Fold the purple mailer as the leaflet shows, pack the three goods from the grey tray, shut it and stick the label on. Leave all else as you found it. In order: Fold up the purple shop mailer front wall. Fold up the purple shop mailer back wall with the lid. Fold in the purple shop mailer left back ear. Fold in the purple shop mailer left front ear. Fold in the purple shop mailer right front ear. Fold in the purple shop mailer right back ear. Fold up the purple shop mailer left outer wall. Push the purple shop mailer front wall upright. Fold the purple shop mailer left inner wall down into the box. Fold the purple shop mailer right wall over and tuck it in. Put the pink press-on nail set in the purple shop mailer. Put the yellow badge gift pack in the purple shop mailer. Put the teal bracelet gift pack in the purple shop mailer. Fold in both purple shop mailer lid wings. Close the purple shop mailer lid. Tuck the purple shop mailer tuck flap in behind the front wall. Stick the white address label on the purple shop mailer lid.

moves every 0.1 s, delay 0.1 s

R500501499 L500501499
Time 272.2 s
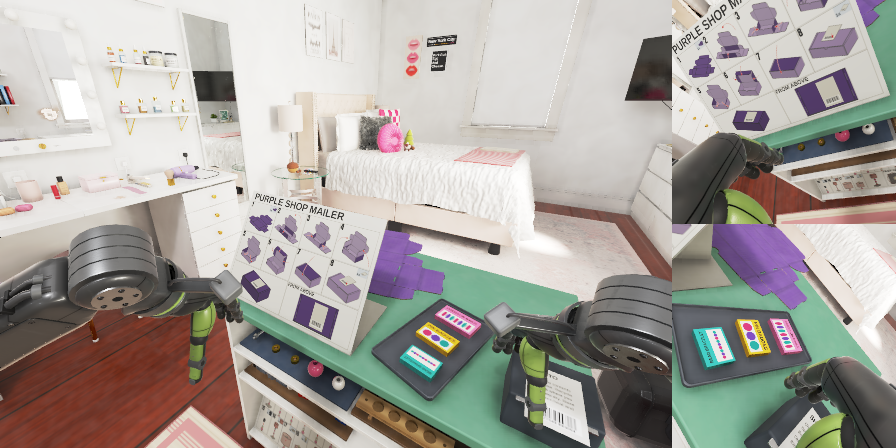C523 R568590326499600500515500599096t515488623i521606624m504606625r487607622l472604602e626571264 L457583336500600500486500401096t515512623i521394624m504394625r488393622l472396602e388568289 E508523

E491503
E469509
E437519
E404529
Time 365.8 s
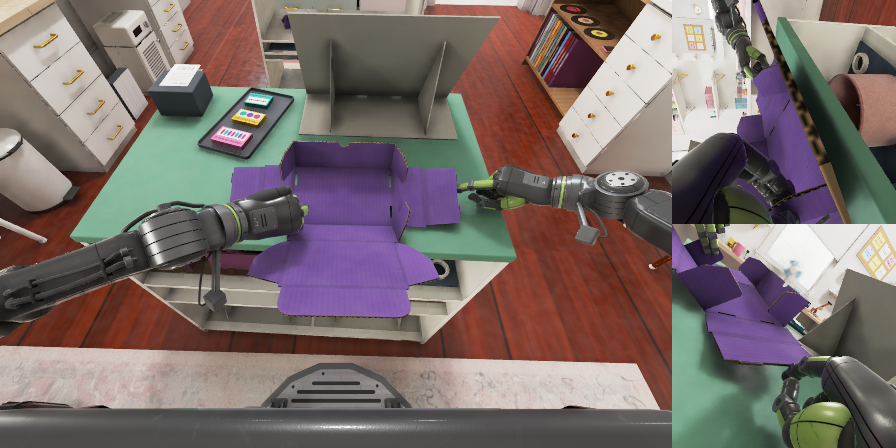C555 R580621352459588524424453544000t532578594i528609622m505540564r490538559l478537554e631570262 L480607335503566575401510496000t514460623i522449624m507447626r490457555l478458551e385585272 E500555

R493486499501499502500 L500500503495500500500
R492488498502499502500 L500501504492500500500
R491491497501498502500 L500500506489500500500
R489495496501496501500 L501500508487500501500
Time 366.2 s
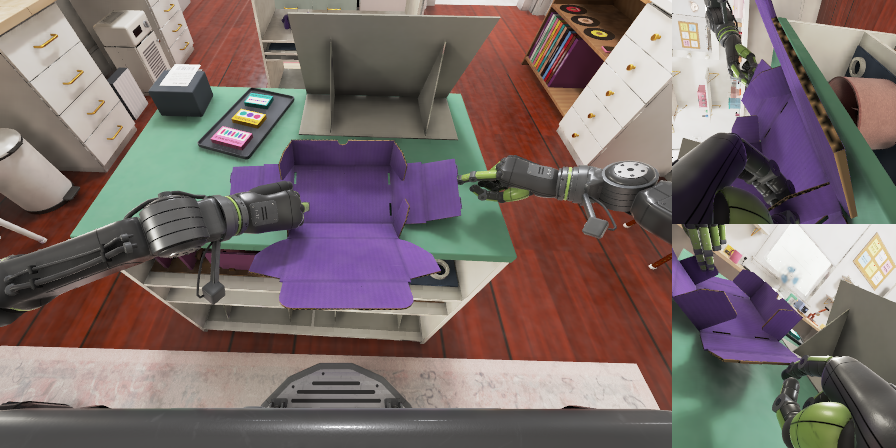C555 R577614352456587524425450542000t532578594i529609621m505540564r490538559l478537554e632568261 L480607337503573569401509495000t514460623i522449624m507447626r490457555l478458551e386582276 E500555

R488497497501495501500 L501500509484499501500t507463479i498515493m497522485
R488499497501495501500 L501500509483499501500
R489499499501495500500i501501500 L500502509483500501500
R488500499500495500500 L500503509483500501500i501517492m498521487
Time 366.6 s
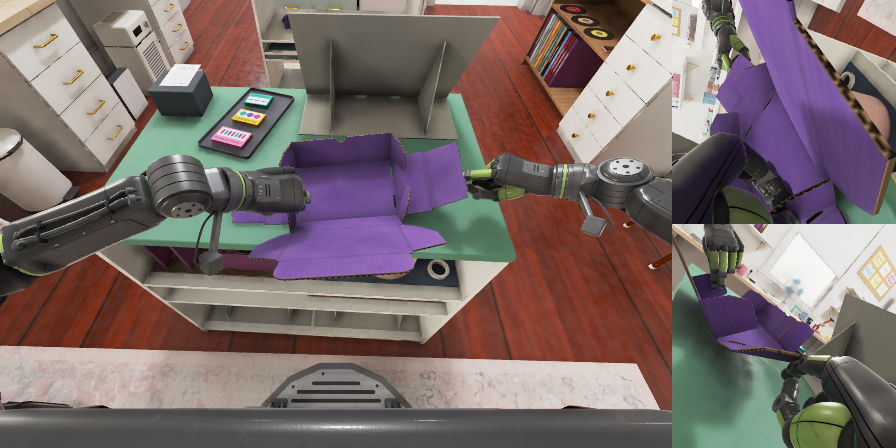C555 R573613350453585523423448537000t532578594i530610621m505540564r490538559l478537554e631569262 L481608340501585553400506493000t514460624i518448624m506448625r490457555l478458551e389579283 E500555

R488500499500496501500i500501500 L500504509482500501500
R489499499501496501500 L500506509482500501500
R488499499501495500500 L500507509483500502500i498515492
R489499499500496500500 L500507508484500502500t506462478i497514493
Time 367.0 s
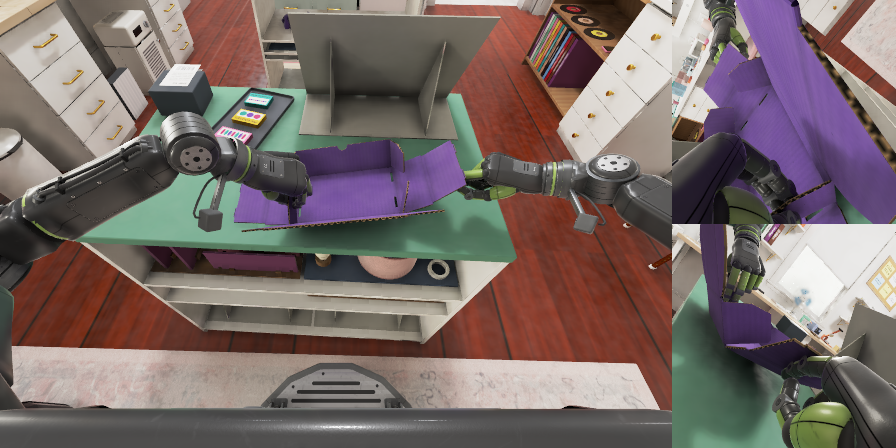C555 R568613350451585520421447532000t532578594i529610621m505540564r490538559l478537554e630571265 L481608343501596529400503492000t515460624i523449625m506448625r490457555l478458551e395576290 E500555

R493500499500498500500i500501500 L500506504490499501500
L500504500496499500500i501515492
Li498514493m498521486
Ri500502499
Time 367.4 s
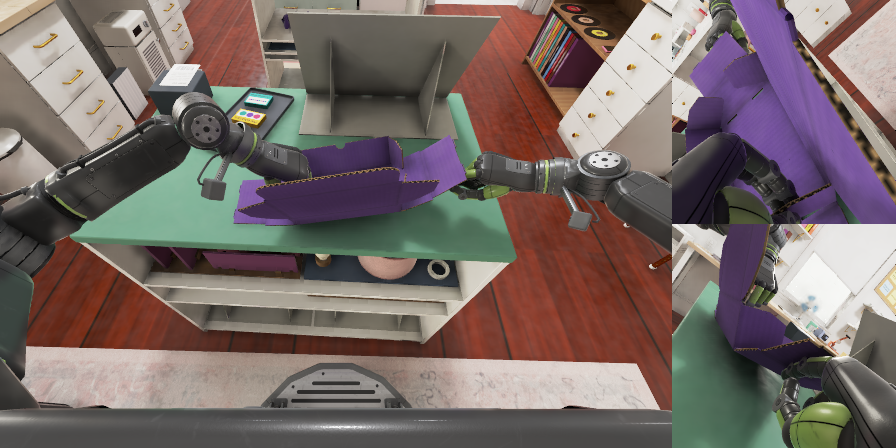C555 R565612350450585518420447529000t532578594i529610622m505540564r490538559l478537554e629571267 L481609345500599514400501492000t514461624i522449624m506448625r490457555l478458551e399576294 E500555

R499500499
hold
R499500506500495501500i501502499
R498498517500488502500e484505530
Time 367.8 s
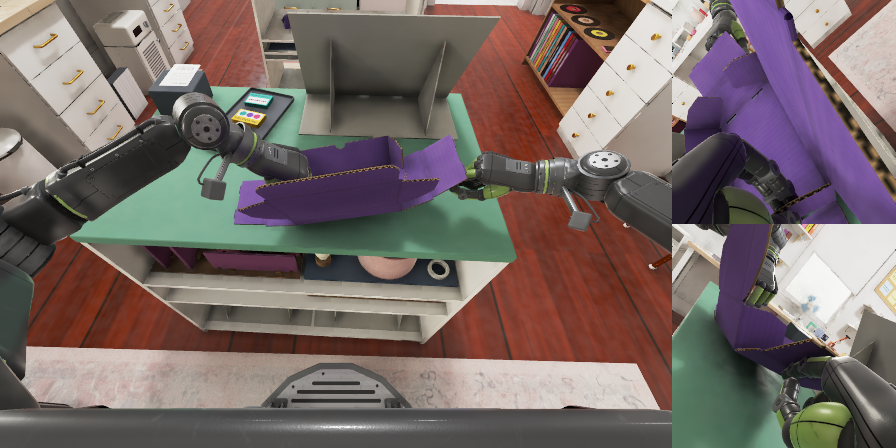C555 R565612350450585518420447529000t532578594i528610622m505540564r490538559l478537554e629571267 L481609345500599513400501492000t514461624i522449624m506448625r490457555l478458551e399576295 E500555

R496497524501484502500i501501499
R496497526501483502500
R493497521500484503500i500500499
R487496514500486504500
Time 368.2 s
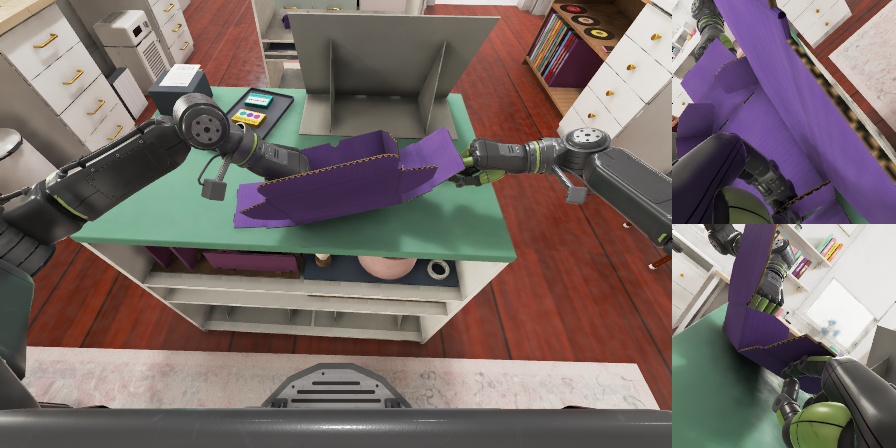C555 R564612358444583507418444511000t532578594i529610621m505540564r490538559l478537554e619575283 L481610345500599513400501492000t515461624i522449624m506448625r490457555l478458551e399576294 E500555

R482498506501489504500e473506525 Li498513494
R479500501501492503500
R480502498500496502500
R482503497500498502500 Li499514494
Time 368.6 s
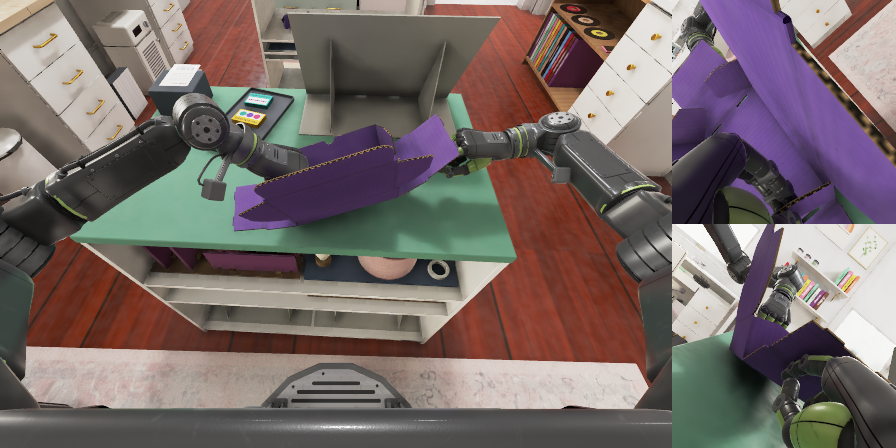C555 R557611361438579498421438497000t532578594i529609621m505540564r490538559l478537554e607578294 L481610345500599513400501492000t515461624i520449624m506448625r490457555l478458551e399576294 E500555

R484504497500500502500i500502500
R484504497500500502500 Lt506462478i500515493m498522486
R487504497
hold
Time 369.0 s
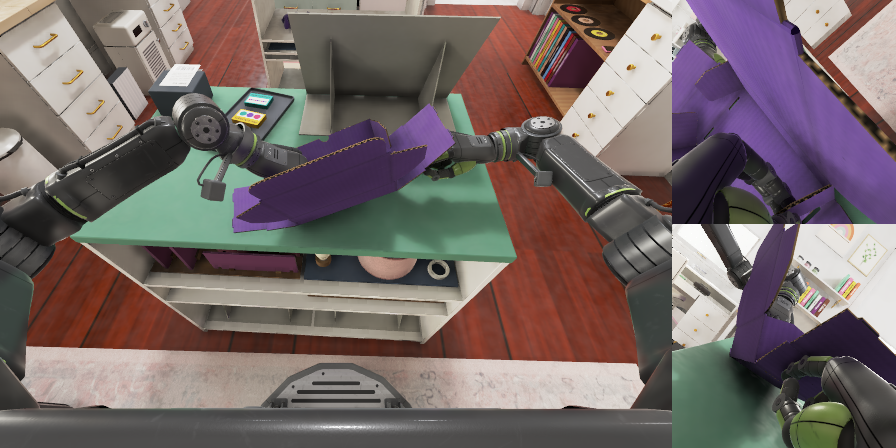C555 R549612360436577497423436496000t532578594i528609622m505540564r490538559l478537554e605580294 L481610345500599513400502492000t514461624i518449624m506448625r490457555l478458551e399576294 E500555

Ri501503499 Li500513494m498521486
R499500499
Ri501503499 L499504499i499512495
Ri501503499 Li497509496
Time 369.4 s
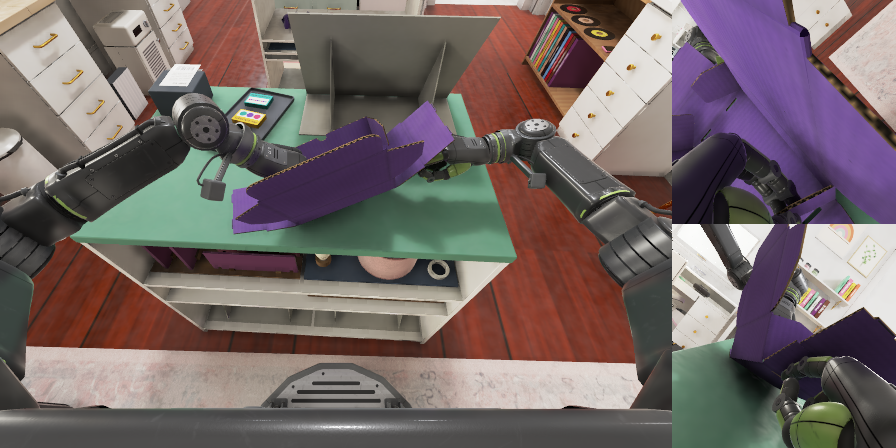C555 R548612360436576496424435496000t532578594i529609622m505540564r490538559l478537554e605581294 L481609345501599514400502492000t515461624i524450624m506448625r490457555l478458551e399576294 E500555

R500499500
R505494502i501503498
R511488505500501499500i501504498
R513485506500501498500i500504498 Li498511494m498522485
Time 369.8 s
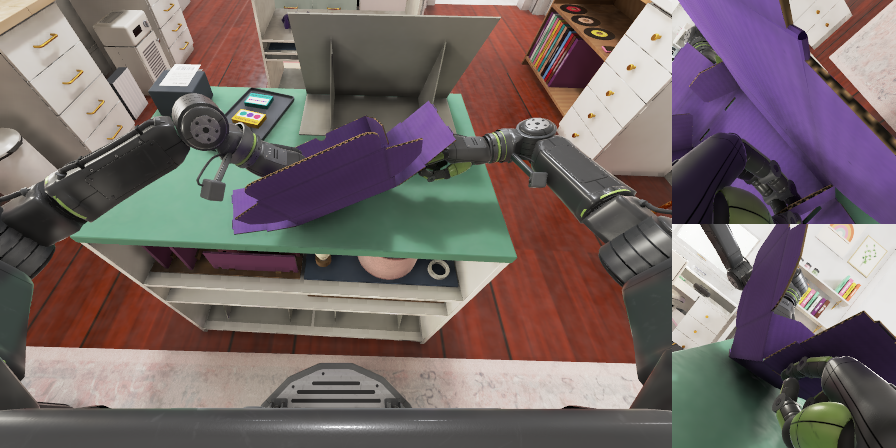C555 R549611361436577496424436496000t532578594i529609622m505540564r490538559l478537554e605580294 L481610345501599514400502492000t515461624i523449625m506448625r490457555l478458551e399576294 E500555

R513484506500500498500
R511483506500499499500
R508483505500499499500 Li497509496
R503483503500498499500i500502499
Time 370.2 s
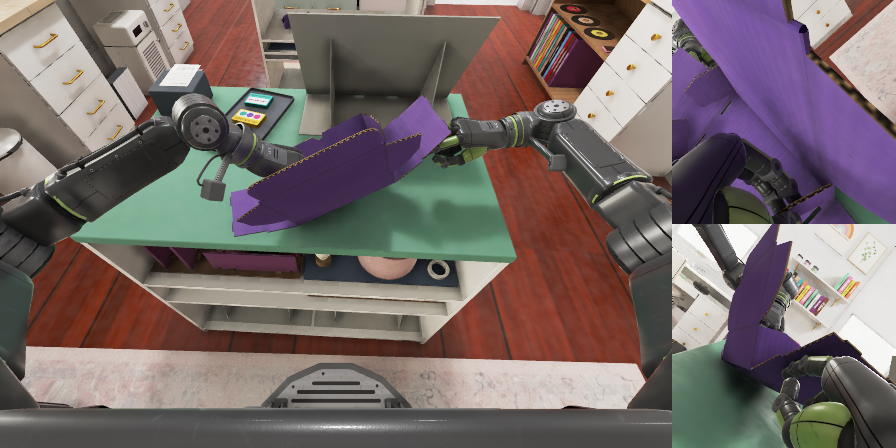C555 R554604364437578496422437496000t532578594i529611621m505540564r490538559l478537554e605576297 L481610345501599514400502492000t515461624i525449624m506448624r490457555l478458551e399576294 E500555

R497483501
R491484500500499499500
R488485499500498500500e500491502
R485487497500498500500
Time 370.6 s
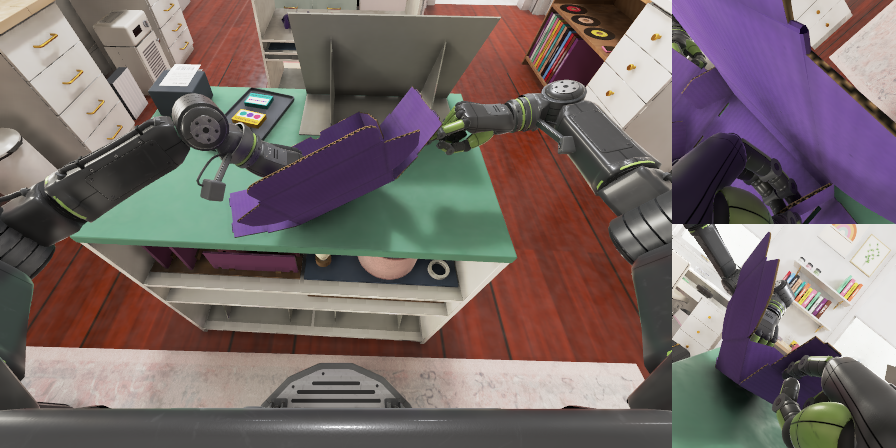C555 R554597365439579495421438494000t532578594i528610621m505540564r490538559l478537554e604573298 L481610345501599514400502492000t515461624i524449624m506448625r490457555l478458551e399576294 E500555

R484489497i501503499
R489494497500499500500
hold
R499500499
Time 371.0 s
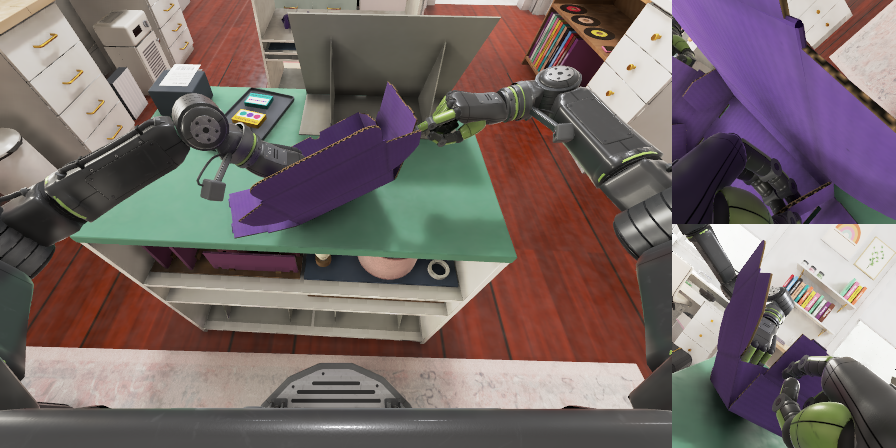C555 R548592364439579494422439492000t532578594i529610621m505540564r490538559l478537554e604571299 L481610345501599514400502492000t515461624i524449624m506448625r490457555l478458551e399576294 E500555

hold
R498500500
R493501502
R487501505500499500500i500501500
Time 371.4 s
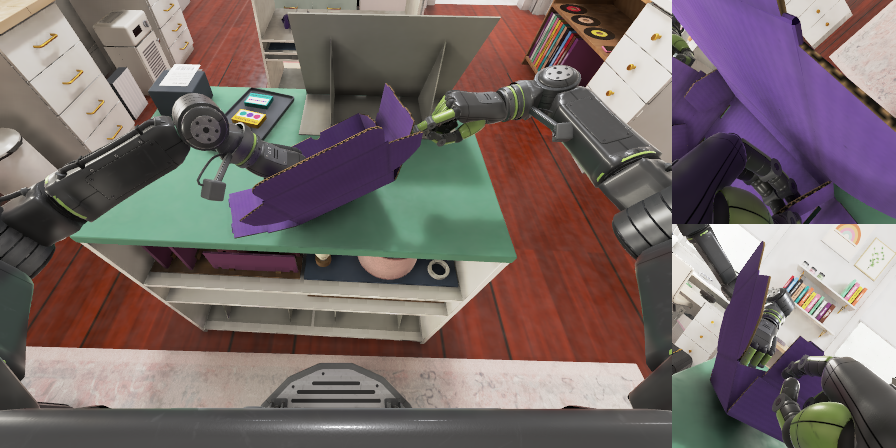C555 R548592364439579493422438492000t532578594i529610621m505540564r490538559l478537554e604571299 L481610345500599514400502492000t515461624i524449624m506448624r490457555l478458551e399576294 E500555

R485501507500498500500
R484501507501498500500 Lt506461477i497511495m498521486
R484503505
R485506503
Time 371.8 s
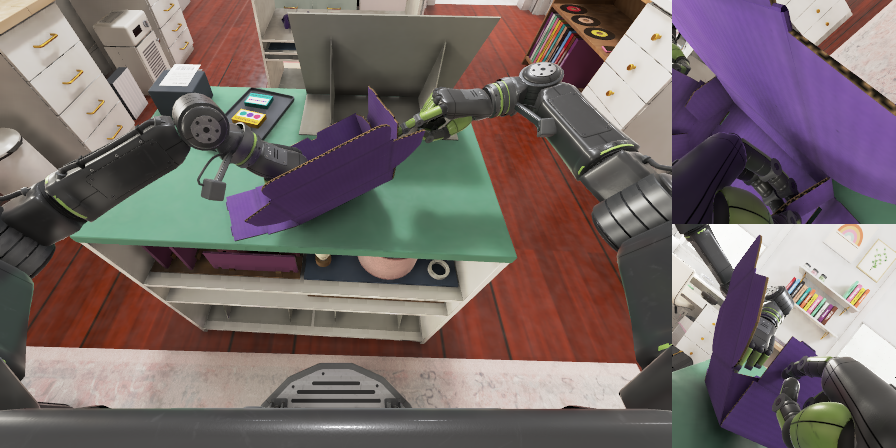C555 R542592367438578492422438490000t532578594i529610621m505540564r490538559l478537554e598571303 L481610345500599513400501491000t515460624i524448625m506449624r490457555l478458551e399576294 E500555

R487510503
R489512503
R491514502
R492515501
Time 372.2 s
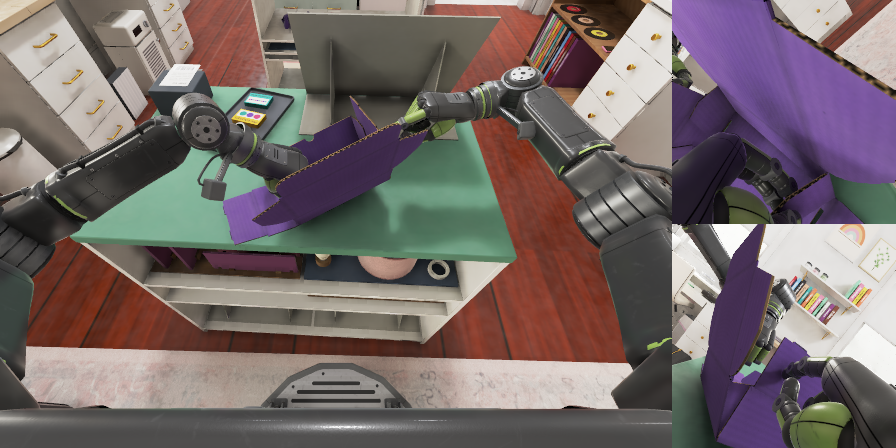C555 R536597369438578492422438490000t532578594i529611621m505540564r490538559l478537554e593573305 L481610345500599513400501491000t516460623i525447625m506449624r490457555l478458551e399576294 E500555

R494516500
R495516500
R497510500i500500499 Lt505463478i496513494
R499504499500499499500i500499500
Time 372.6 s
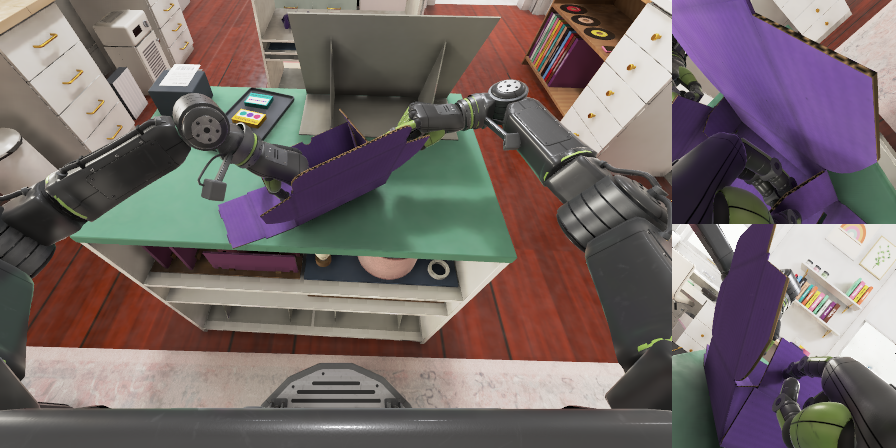C555 R534602369438578492422438490000t532578594i529611621m505540564r490538559l478537554e591575306 L481610345500599513400501491000t516460623i525447625m507449625r490457555l478458551e399576294 E500555

hold
R499500499
Ri501501500
hold
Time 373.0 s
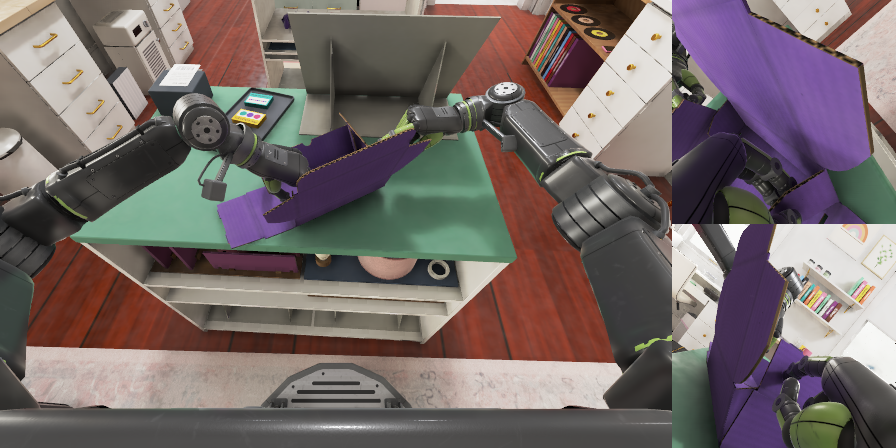C555 R534603369439579492422438490000t532578594i528609621m505540564r490538559l478537554e590575306 L481610345500599513400501491000t516459623i525447625m507449625r490457555l478458551e399576294 E500555

hold
hold
Ri501501500
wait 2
R503502505i502502499
R508503512
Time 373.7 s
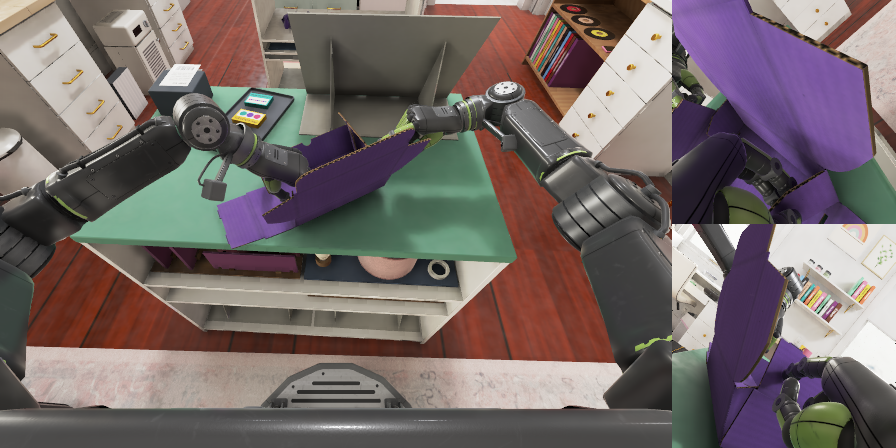C555 R534603369439579492422438490000t532578594i529610622m505540564r490538559l478537554e588574307 L481610345500599513400501492000t516459623i525447625m507449625r490457555l478458551e399576294 E500555

R510503515501501499500
R512501513501502498500i500501499
R511499506
Ri499500500 Li495515494
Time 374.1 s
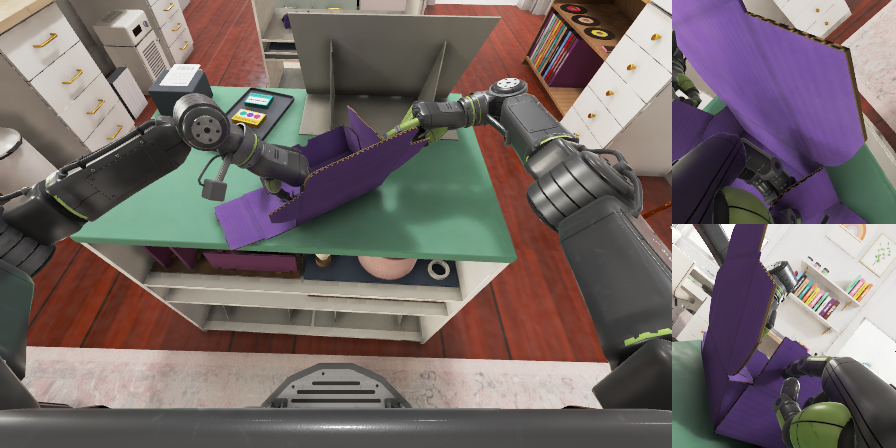C555 R538604374439579493422439490000t532578594i530611621m505540564r490538559l478537554e579569312 L481610345500599513400501491000t516459623i525447625m507449625r490457555l478458551e399576294 E500555

hold
R500500499500500499500i499499500
hold
hold
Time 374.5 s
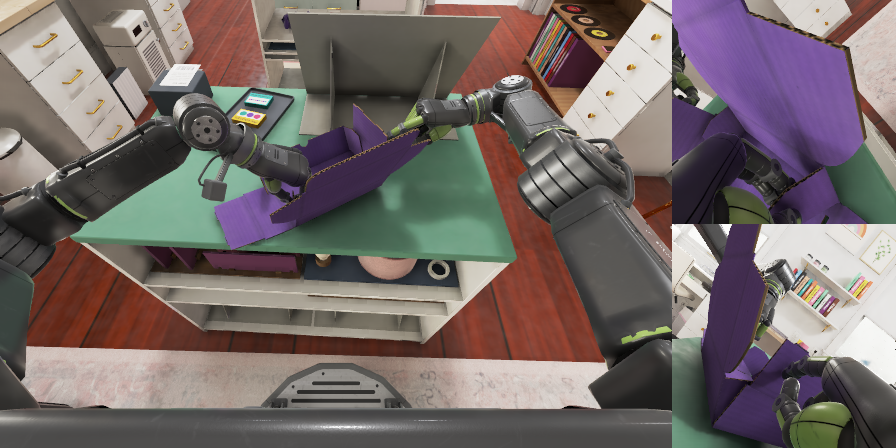C555 R539604375440580493421439491000t532578594i529610621m505540564r490538559l478537554e576567313 L481610344500599513400501491000t516459623i525447625m507448625r490457555l478458551e399576294 E500555

hold
R505500498500502499500
R510498494500504498500i500501500 Li495516493
R513496492500505498500 L500503499501500501500
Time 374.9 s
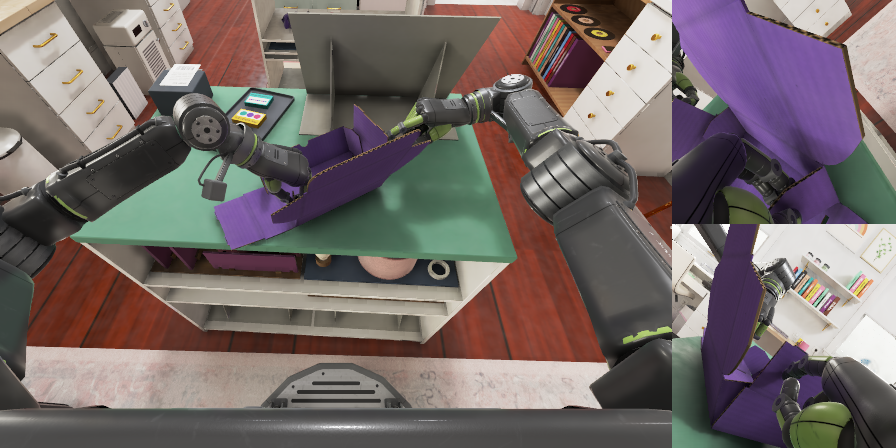C555 R540604375441580494420440491000t532578594i528609621m505540564r490538559l478537554e580568312 L481610344500599513400501491000t516459623i525447626m507449625r490457555l478458551e399576294 E500555

R513496492500505498500i500500501
R514495492500506497500i501500500 L499502500t505464479i498518491
R520493490500508496500i501500500
R527490489500509495500e537494477
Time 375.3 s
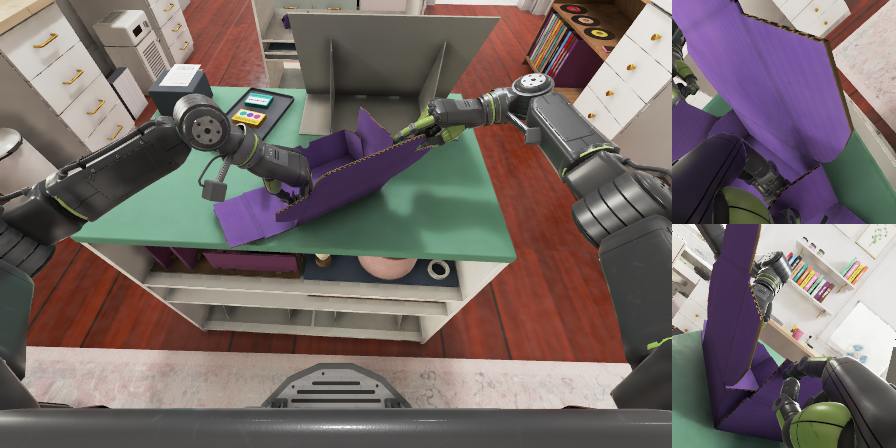C555 R546602373444583498417444498000t532578594i528609622m505540564r490538559l478537554e596572304 L481610344500599513400501492000t516459623i522446626m506449625r490457555l478458551e399576294 E500555

R530489489500508495500e533488479 Li495516492
R531486489500507494500i500501500e528487481 Li495515493
R532483489499507492500
R533480488498508489500 L499502499500502500500
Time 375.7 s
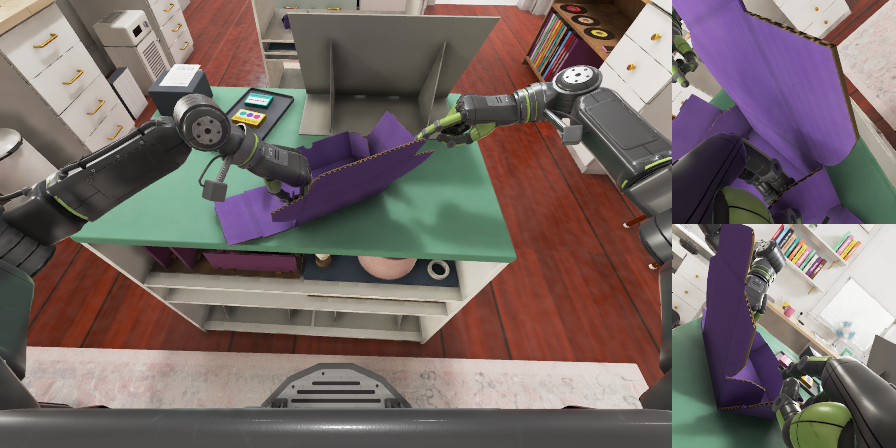C555 R559596369452587505413451508000t532578594i529610621m505540564r490538559l478537554e611569294 L481610345499599514400501492000t516459623i525447625m507448625r490457555l478458551e399576294 E500555

R532476487498509487500 L501502499500506500500t503464479i493513494m497522485
R526474487497509485500 L503501499500510500500e505496506
R511476488496509484500 L504501499500513500500
R499480490496508486500 L503501499500513500500t504464479i493514493
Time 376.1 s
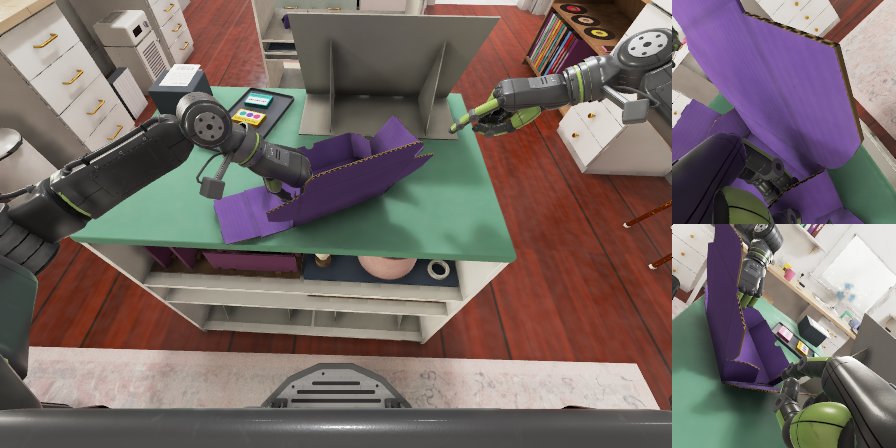C555 R573586364470595507407469521000t532578594i529610622m505540564r490538559l478537554e620561286 L482610345500599513400500500000t516459623i527448625m507448625r490457555l478458551e400576296 E500555

R496489495498504492500 L503501499500513499500
R498497498 L503501499501513499500i495516493
L504501499501512500500t505465480i497518491
R500501499500500500500 L504501499500512500500
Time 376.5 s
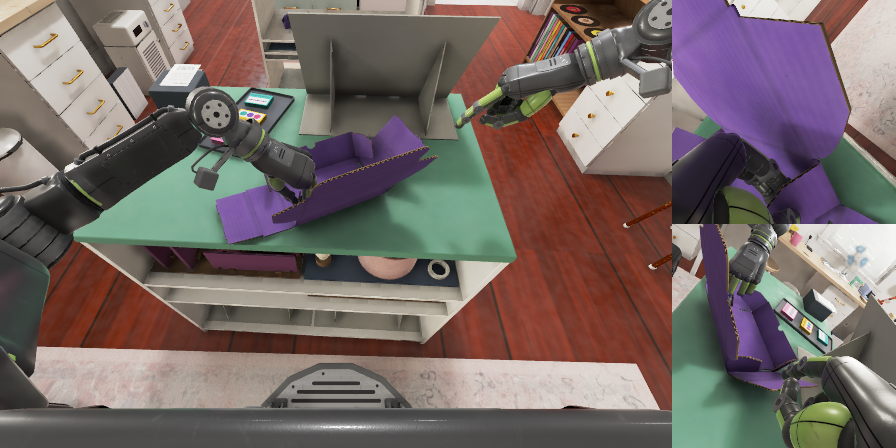C555 R574581361483598505406482529000t532578594i529610622m505540564r490538559l478537554e622556284 L484610344503599513402501520000t516458623i524446626m506448625r490457555l478458551e404576298 E500555

L504500499500513500500i493517492
L504500499500513500500
L503500499500512500500t504466480i497520491
L503501499500511500500i499522489
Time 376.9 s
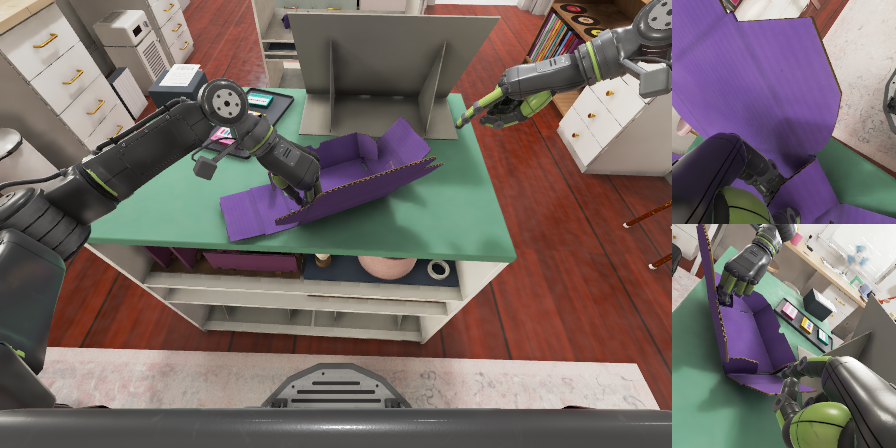C555 R574581361483598505406483529000t532578594i529610622m505540564r490538559l478537554e622556284 L486610344505599512407500538000t516458623i519445626m506449625r490457555l478458551e408576301 E500555

hold
L500501499500502499500
Lt501466481i495519491
hold
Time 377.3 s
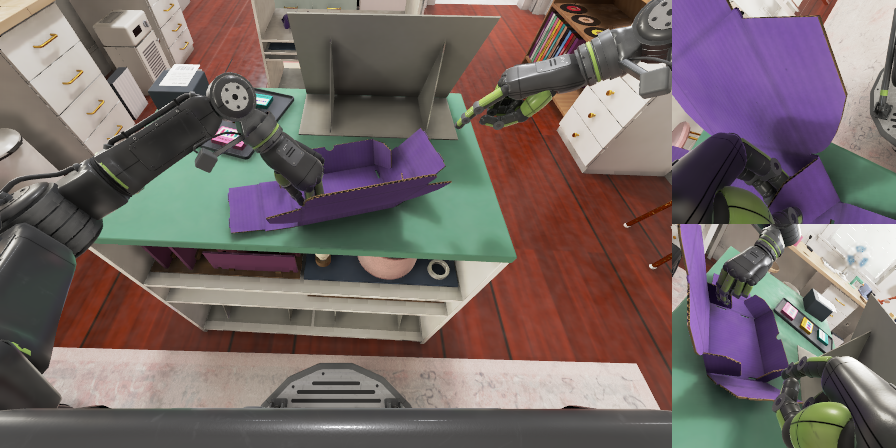C555 R574581361483598505406482529000t532578594i529610622m505540564r490538559l478537554e622556284 L487610344507599512412501547000t518458623i525446626m506449625r490457555l478458551e411575303 E500555

L499501500
Lt501465480i493517492
R498500498
R498500497
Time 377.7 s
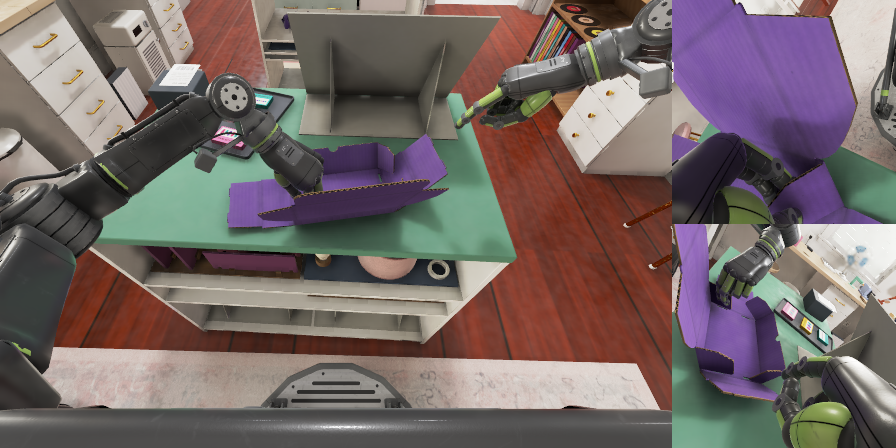C555 R574581361483598505406482529000t532578594i529610622m505540564r490538559l478537554e622556284 L487610344507599512412501547000t518459623i527447625m507449625r490457555l478458551e411576303 E500555

hold
hold
R482504513499500497500
R465509527498500494500e473494533
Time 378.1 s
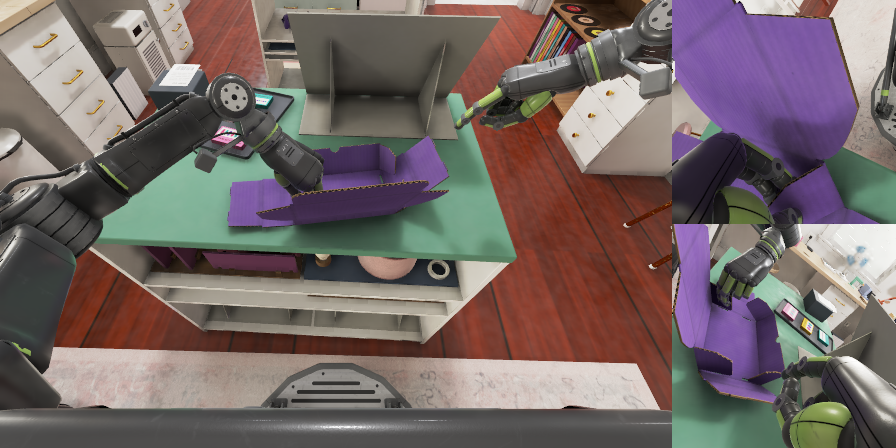C555 R573581361483598505406482529000t532578594i529610622m505540564r490538559l478537554e622556284 L487610344507599512412501547000t517459623i528447625m507449625r490457555l478458551e411576303 E500555

R457511533498500492500
R459511532499501492500
R459511531499501492500
R460510530499501492500
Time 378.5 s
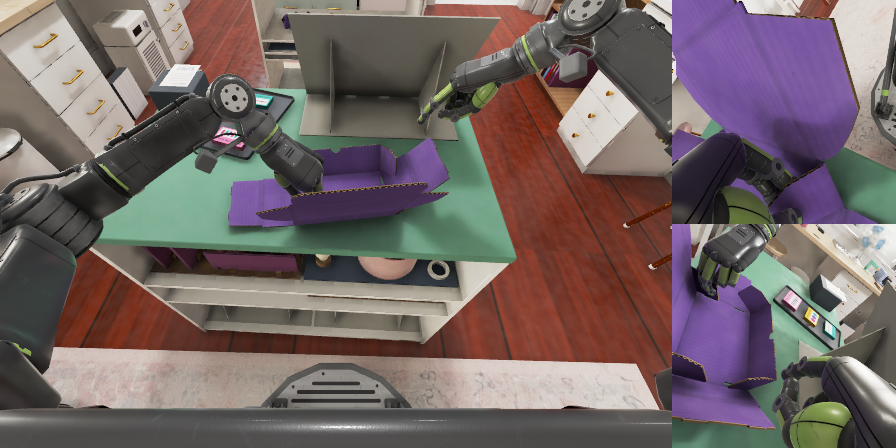C555 R558586373493600502405493530000t532578594i529610622m505540564r490538559l478537554e609555299 L487610344507599512412501547000t517459623i528447625m507448625r490457555l478458551e411576303 E500555

R459513526498501492500
R458517518498503492500
R459523506498505491500e467498514 Lt501465480i492517491
R462527496498507490500e477498509
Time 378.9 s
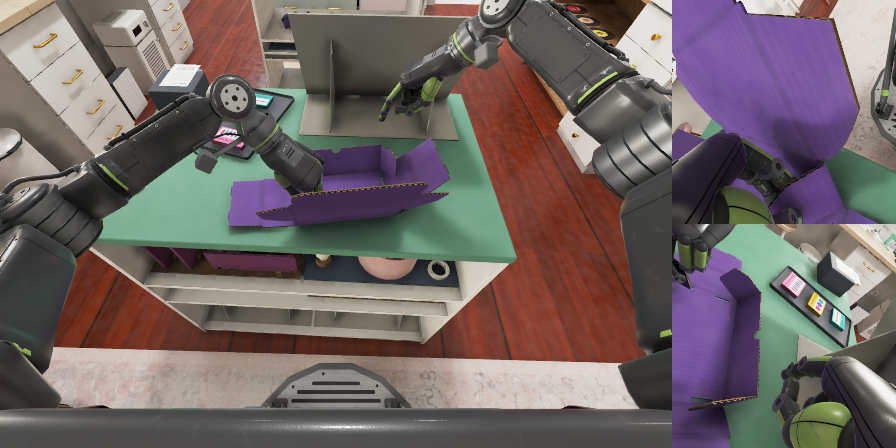C555 R540592384504600497405505532000t532578594i529610622m505540564r490538559l478537554e588553311 L487610344507599512412501547000t517459623i528447625m507448625r490457555l478458551e411576303 E500555

R471528493498506492500
R481527493499504495500 L500501499i498520490
R493523494 L499501499500497500500
R501517494500502500500 L498501500499494500500
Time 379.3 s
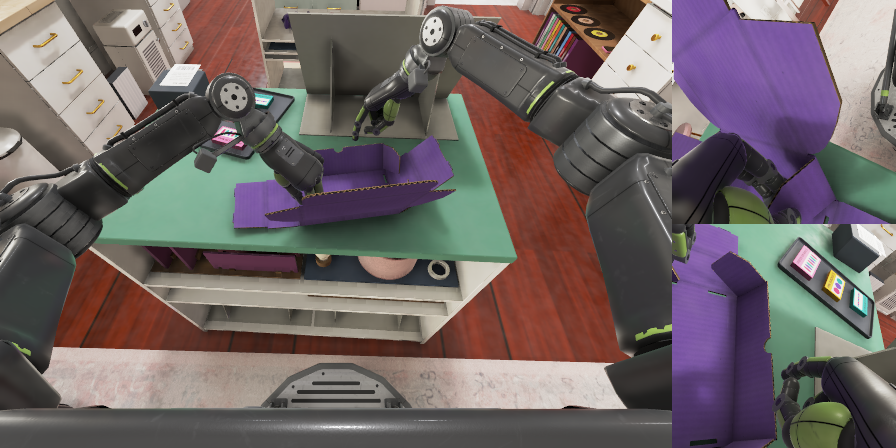C555 R528603382516598493410517539000t532578594i529610622m505540564r490538559l478537554e581554314 L487610344507599512412501547000t516458623i520445625m506450624r490457555l478458551e411575303 E500555

R506508491500503500500 L496501500499489501500t501466481i496521490m498520486
R507502489500504500500 L495500500499485501500
R508499489501505500500 L494500500499483500500
R509500489500505500500 L494500500499482500500
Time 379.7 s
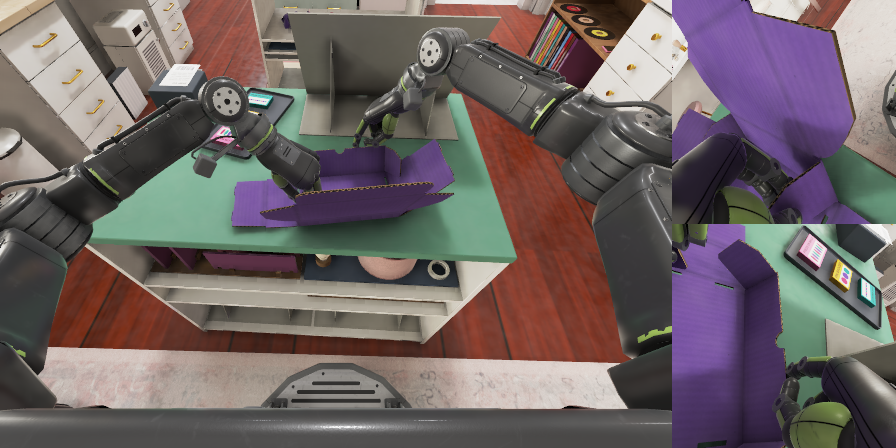C555 R529607379516598492411518543000t532578594i529610622m505540564r490538559l478537554e586556312 L485610344505599511406501533000t517459623i524446625m506449624r490457555l478458551e408576301 E500555

R509500489500505501500 L494501500499481500500t501465480i495519491e486495492
R508501490500505501500 L494501500499481500500
R508501490500505500500 L493501499499482500500
R507501490500505500500 L493502498498482501500
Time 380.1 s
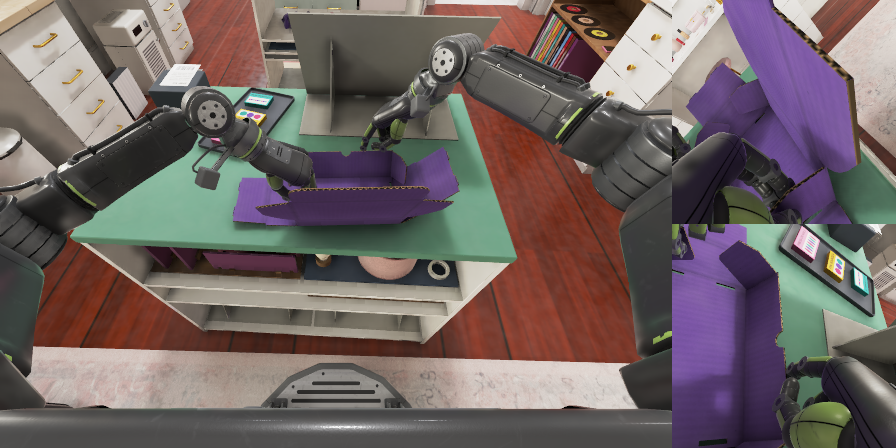C555 R533607375515599492415517550000t532578594i529610621m505540564r490538559l478537554e593556309 L482610345502599511400501505000t516460623i523447625m506450624r490457555l478458551e402575297 E500555

R507500490500505500500 L493502499498481501500
R507501491499504500500 L495502499499482501500
R505501494 L497501499500489500500
R502501497500501500500i500500499
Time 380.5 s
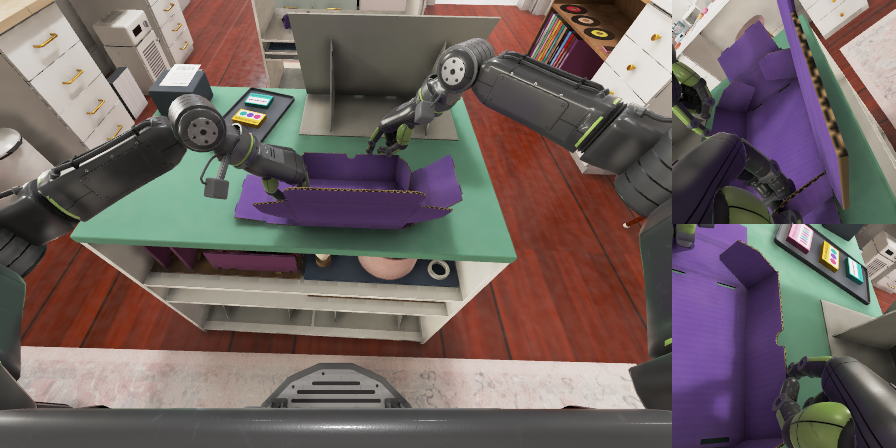C555 R536607371514599490419517556000t532578594i529611621m505540564r490538559l478537554e598556306 L479610344499600509402501478000t516460624i523448625m506450624r490457555l478458551e397574293 E500555

hold
Ri500499500 L500501499500500501500
hold
hold
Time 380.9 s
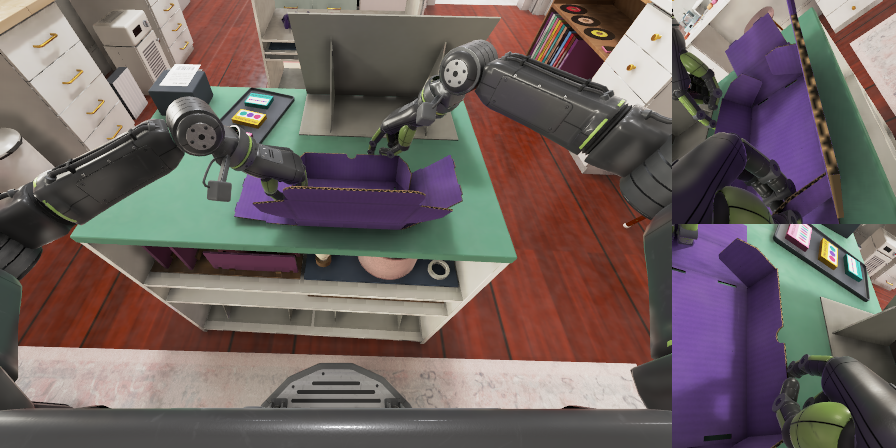C555 R537607371514599490419517557000t532578594i529610621m505540564r490538559l478537554e599556306 L479610344499600509403501475000t516460624i523448625m506450624r490457555l478458551e397574293 E500555

Lt501463479i497517491m498519487
hold
R501500500
hold
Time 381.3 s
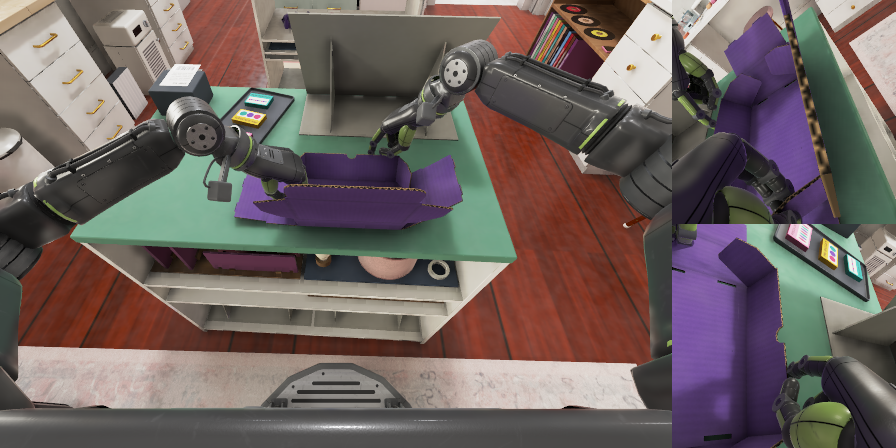C555 R537607371514599490419517557000t532578594i529610621m505540564r490538559l478537554e599556306 L479610344498600509403501475000t515460624i521448625m506449624r490457555l478458551e397574293 E500555

hold
hold
R487502503501494501500
R474503508501489501500
R468503509501487501500 L500501499
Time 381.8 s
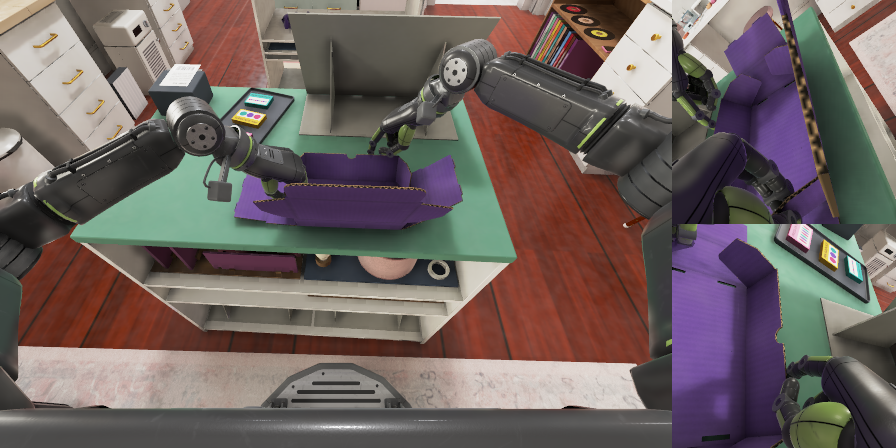C555 R533608372514599492416516552000t532578594i529610621m505540564r490538559l478537554e594557308 L479610344498600509403501475000t515460624i521448625m506449624r490457555l478458551e397574293 E500555

R468502508501487502500e471499513 Lt500464479
R469502507501487502500
R469501507501487502500
R469501507501488503500
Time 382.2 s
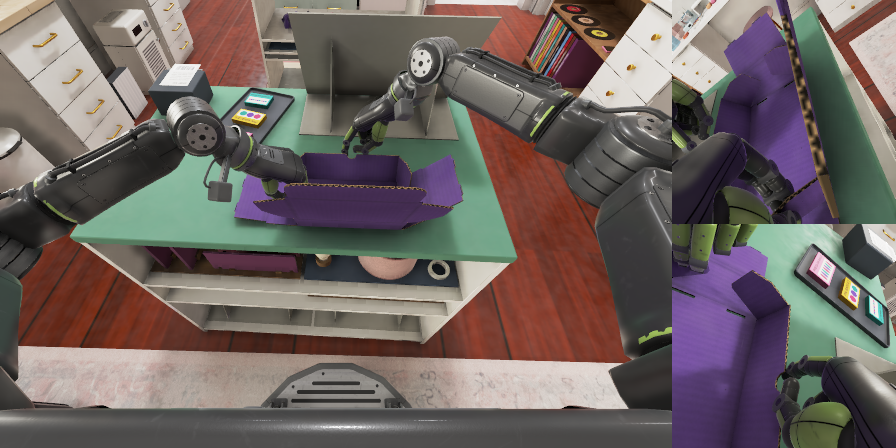C555 R521608376513599495408514537000t532578594i529610621m505540564r490538559l478537554e584558312 L479610344498600509403501475000t515460624i521448625m506449624r490457555l478458551e397574293 E500555

R471501505501489503500
R482499499501493501500
R494497494501497500500
R500495492
